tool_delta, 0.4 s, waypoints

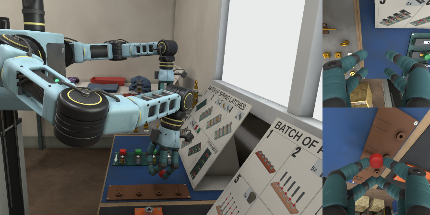R 5 354 675, -22 97 -12, 50 0 -87, 18, tips 18 -17 130, 19 18 131, -19 6 127, -19 -6 127. L 26 229 1092, 0 100 0, 10 0 -99, 30, tips 19 23 131, 19 -23 131, -19 -23 131, -19 23 131. Base. Camera 419, 1 24 97, 100 -4 0

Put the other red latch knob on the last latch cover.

R571428472476500406485t500512496i500481492m500493498r500506497 L500499500500500499501t500501500i500500500m500500500r500501500 B500500500
